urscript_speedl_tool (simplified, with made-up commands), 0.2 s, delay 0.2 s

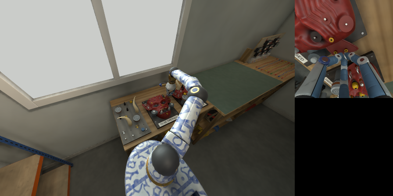R 206 663 677, -1 100 0, 56 0 83, 0, tips 0 -7 147, 6 4 147, -5 4 147. Base. Camera 1612, 0 72 69, 100 0 0

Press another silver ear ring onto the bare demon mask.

speedl(in_tool([0.000, 0.000, 0.000, 0.00, 0.00, 0.00]), a=5)
rq_move(255)
set_thumb([0.000, -0.005, 0.002])
set_index([0.005, 0.002, 0.003])
set_middle([-0.005, 0.002, 0.002])
set_base([0.000, 0.000, 0.00])
